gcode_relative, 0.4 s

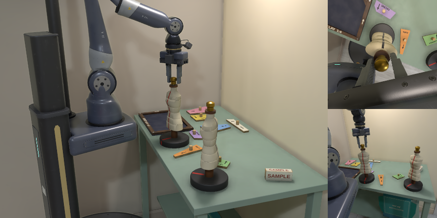R 330 -124 286, 0 0 -100, 40 -92 0, 36. Base. Camera -508 -1314 638, 52 79 -31, 83 -56 -2

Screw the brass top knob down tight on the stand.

G91 G1 X-0.5 Y0.6 Z0.4 A-0.1 B-0.2 C46.7 S35.8
